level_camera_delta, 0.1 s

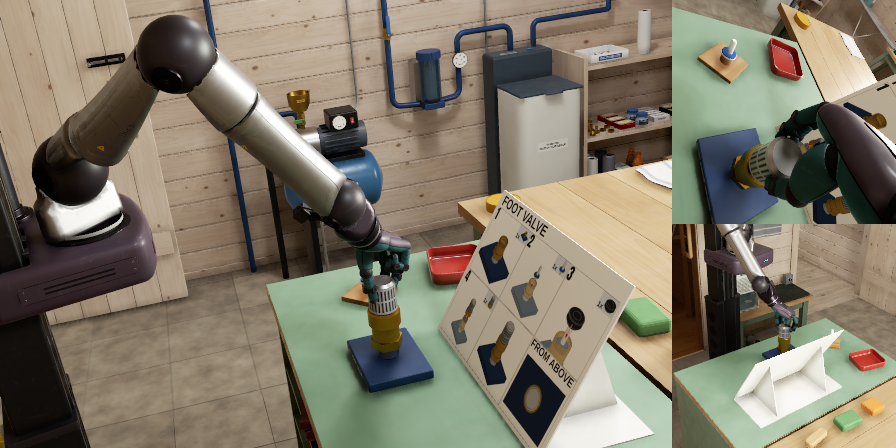R 5 646 1220, 1 100 -1, 53 1 85, 41, tips 15 17 124, 25 74 125, 5 73 125, -10 42 56, -22 41 51. Camera 805, -5 39 92, 99 12 0

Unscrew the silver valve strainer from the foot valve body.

R500501500501432501485t504540486i497479495m500481493r500500500l501499501
